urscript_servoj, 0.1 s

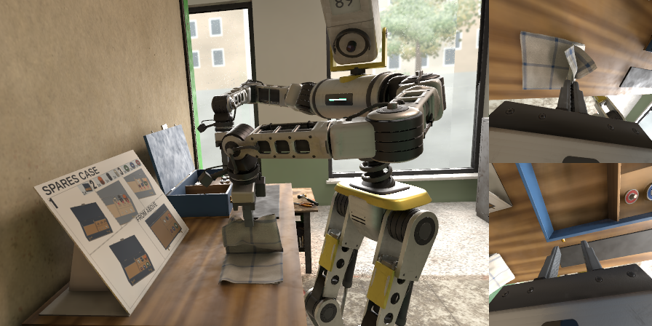R joints 116 72 -118 124 -86 83 -101, 354 -296 170, 0 0 -100, -50 -87 0, 40. L joints 78 35 -85 89 98 -80 22, 450 92 115, -16 -29 -94, -47 -82 33, 3. Torso joints 442. Base. Camera 750 790 403, -38 -90 -19, -91 40 -6
servoj([2.0196, 1.2573, -2.0657, 2.1570, -1.4952, 1.4406, -1.7575]) # right
rq_move(163) # right
servoj([1.3675, 0.6033, -1.4900, 1.5578, 1.7162, -1.3944, 0.3923]) # left
rq_move(248) # left
set_torso([0.442])
set_base([0.000, 0.000, 0.0000])

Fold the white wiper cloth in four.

servoj([2.0187, 1.2566, -2.0661, 2.1558, -1.4954, 1.4402, -1.7583]) # right
servoj([1.3050, 0.6381, -1.4676, 1.4103, 1.7899, -1.3870, 0.1877]) # left
rq_move(255) # left
set_base([0.000, 0.000, -0.0003])
